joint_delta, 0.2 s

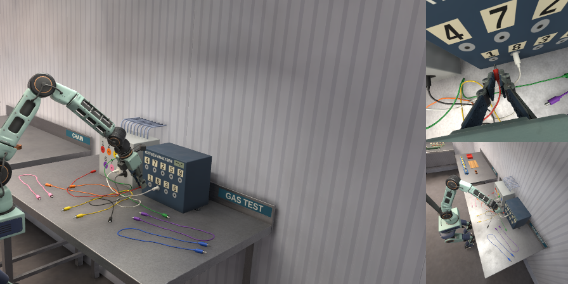R joints -7 29 -28 106 52 26 -58, 626 -123 86, 51 0 -86, 0 -100 0, 12. Torso joints 298. Base. Camera -485 -1447 741, 75 62 -24, 65 -76 8

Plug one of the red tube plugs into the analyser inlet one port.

R502512502480500506506488 B500500500
